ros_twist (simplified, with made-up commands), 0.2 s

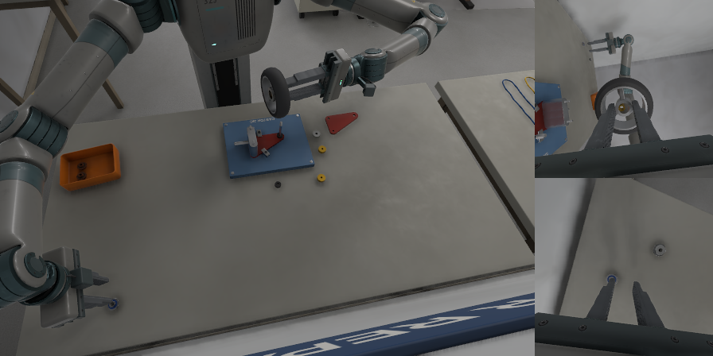R 703 -527 828, -2 2 -100, -100 0 2, 36. L 453 18 1020, 0 -100 0, 0 0 100, 34. Base. Camera 896 -216 1508, -42 20 -88, 38 92 2

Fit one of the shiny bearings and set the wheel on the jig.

right_twist: {linear: {x: 0.072, y: 0.006, z: -0.020}, angular: {x: 0.00, y: 0.00, z: 0.00}}
right_gripper: {position: 0.036}
left_twist: {linear: {x: 0.000, y: 0.002, z: 0.000}, angular: {x: 0.00, y: 0.00, z: 0.00}}
left_gripper: {position: 0.000}
cmd_vel: {linear: {x: 0.000, y: 0.000}, angular: {z: 0.00}}
